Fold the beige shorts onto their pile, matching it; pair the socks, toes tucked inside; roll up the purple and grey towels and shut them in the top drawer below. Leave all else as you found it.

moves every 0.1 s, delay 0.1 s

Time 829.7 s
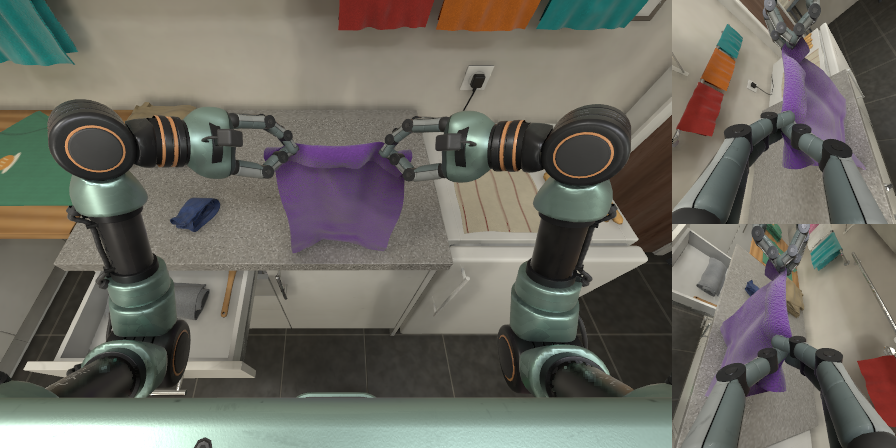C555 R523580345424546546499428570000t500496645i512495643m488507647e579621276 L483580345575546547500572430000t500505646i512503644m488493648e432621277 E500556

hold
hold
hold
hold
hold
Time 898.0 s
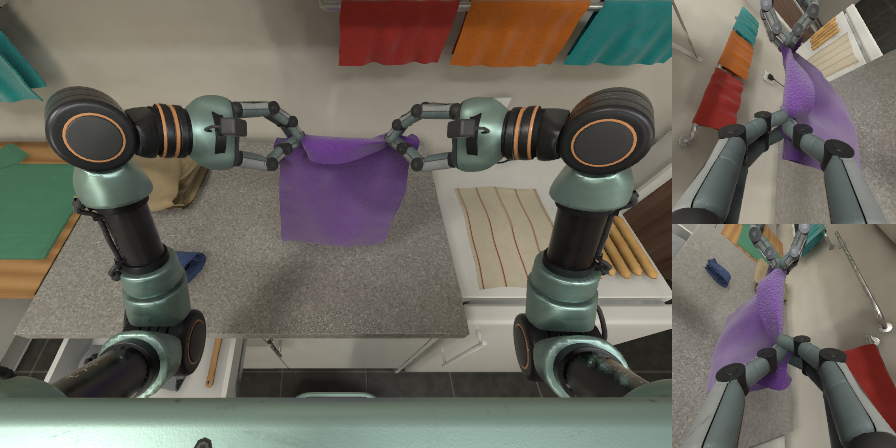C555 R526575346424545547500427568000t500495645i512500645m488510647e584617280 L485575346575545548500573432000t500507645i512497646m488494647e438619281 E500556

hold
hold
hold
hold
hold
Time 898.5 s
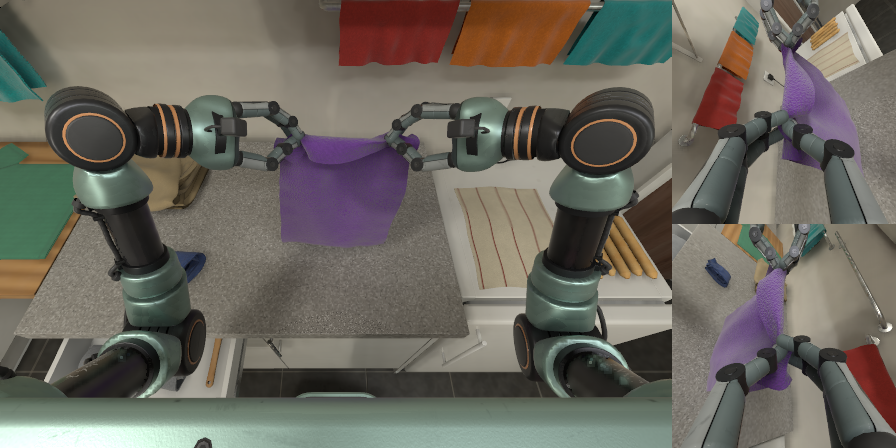C555 R526575346424545547500427568000t500495645i512500645m488510647e584617280 L485575346575545548500573432000t500507645i512497646m488494647e438619281 E500556

hold
hold
hold
B496500500
B486499500
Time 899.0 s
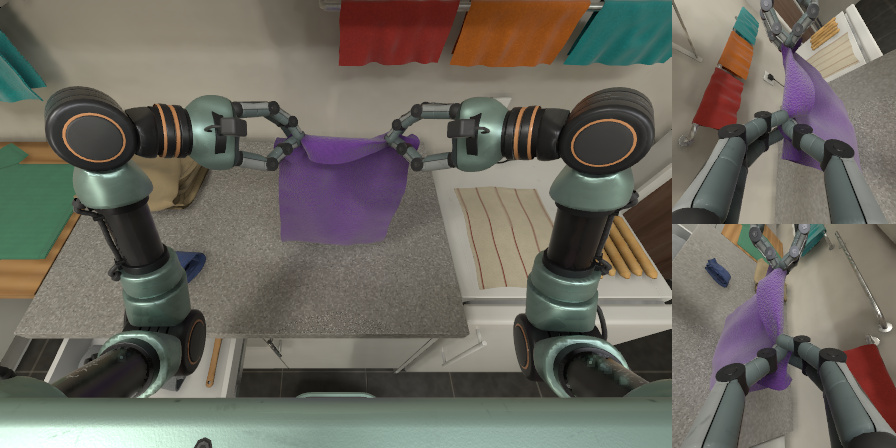C555 R526576346424545547500427568000t500495645i512500645m488510647e584617279 L485576345575545548500573431000t500507645i512497646m488494647e438619280 E500556

B470499500
B456498499
B446498499
B441498499
B440498499
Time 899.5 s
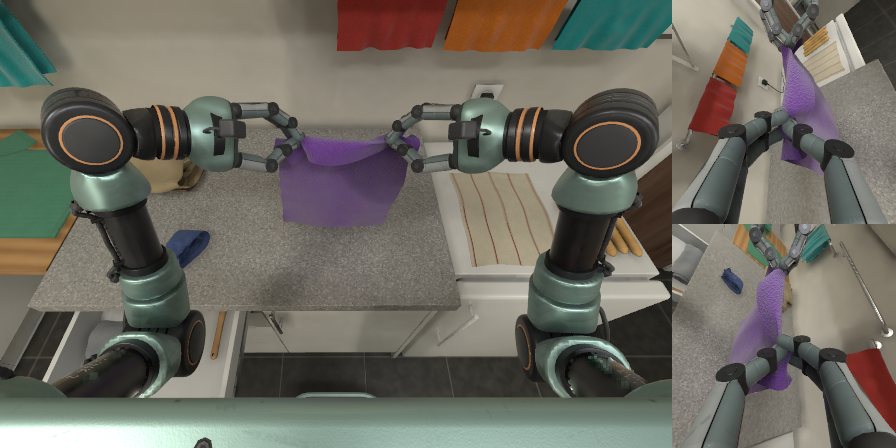C555 R525575345424545547500427568000t500495645i512500645m488510647e585617279 L485575345575545548500573432000t500507645i512497646m488494647e438620281 E500556

B447498499
B457498500
B471499500
B487500500
L499501504
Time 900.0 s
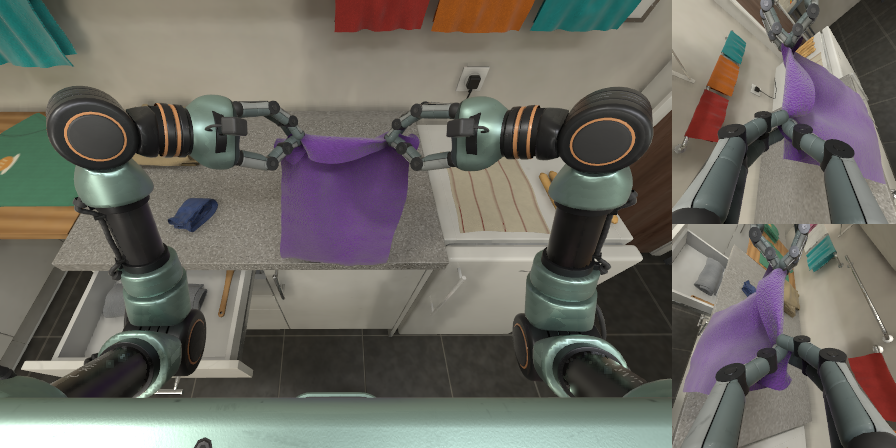C554 R525575347424544548500427568000t500495645i512500645m488510647e584618282 L485575346575545548500573432000t500507645i512497646m488494647e438620283 E500556

hold
hold
hold
hold
hold
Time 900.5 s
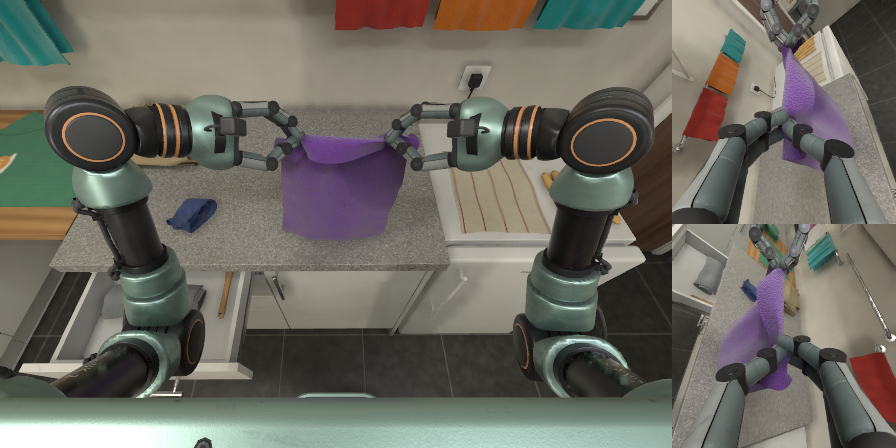C555 R526575345424545547500427568000t500495645i512500645m488510647e584617279 L485575345575545548500573432000t500507645i512497646m488494647e438619281 E500556

hold
hold
hold
hold
hold
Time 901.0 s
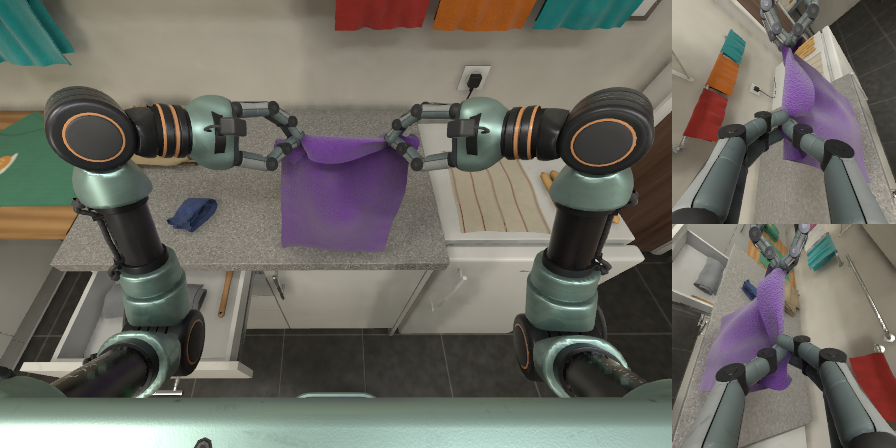C555 R526576346424545547500427568000t500495645i512500645m488510647e584617280 L485576346575545548500573431000t500507645i512497646m488494647e438619281 E500556

hold
hold
hold
hold
hold
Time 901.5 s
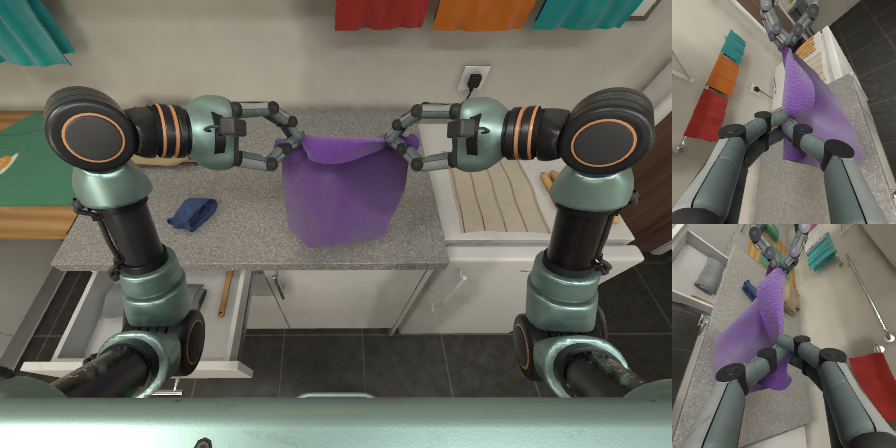C555 R526576346424545547500427568000t500495645i512500645m488510647e584617280 L485575346575545548500573432000t500507645i512497646m488494647e438619281 E500556

hold
hold
hold
hold
hold
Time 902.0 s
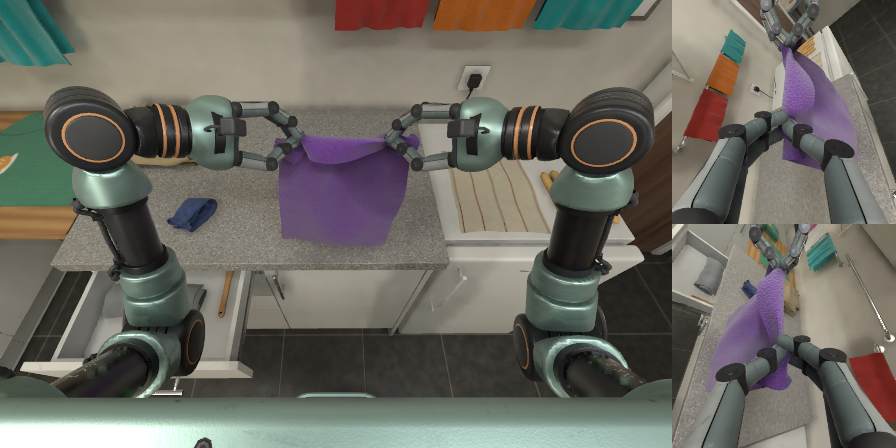C555 R526575346424545547500427568000t500495645i512500645m488510647e584617280 L485575346575545548500573432000t500507645i512497646m488494647e438619281 E500556

hold
hold
hold
hold
hold
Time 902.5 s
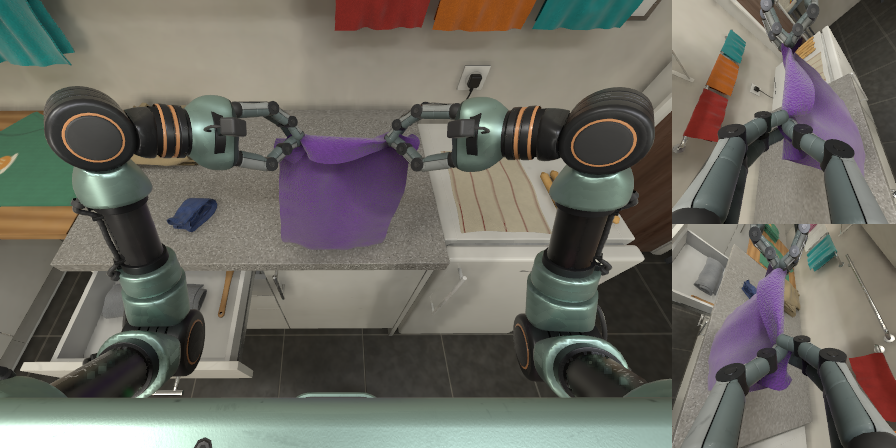C555 R526575346424545547500427568000t500495645i512500645m488510647e584617280 L485575346575545548500573432000t500507645i512497646m488494647e438619281 E500556

hold
hold
hold
R500500504500501499500 L500500504500499501500
R500501510500502498500 L500501510500498502500
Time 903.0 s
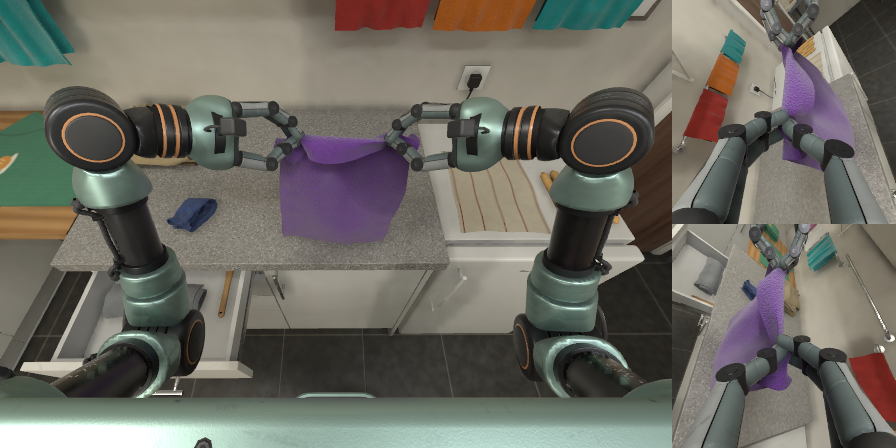C555 R526576346424545548500427568000t500495645i512500645m488510647e583618280 L485576346575545549500573432000t500507645i512497646m488494647e439619281 E500556

R499504517500503497500 L500504516501496503500
R499507521500504496500 L500507520501495504500
R499511520500504495500 L500512520500495504500
R500514518501505495500t500516492i500491496m500485494 L500514518500496504500
R500517516501505496500t500514493i500492496m500487494 L500516515500496504500
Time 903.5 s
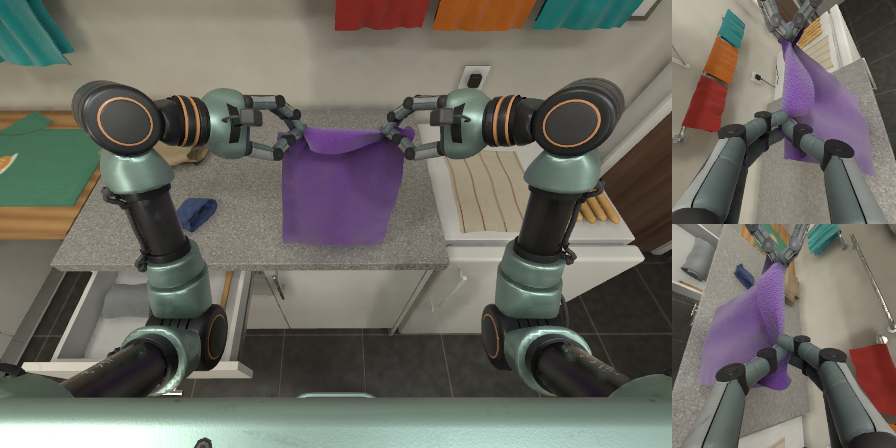C555 R525581357431550552499427568000t500496645i512500645m488510647e571618283 L485581356568550554500573432000t500507645i512497646m488494647e448619282 E500556

R499518515500504497500 L500517515501496503500
R499517515500503497500 L501518515501496503500
R500518515501503497500 L500518516501496503500
R500519516501503497500 L500519516
R500519515501503497500 L500519515501498502500
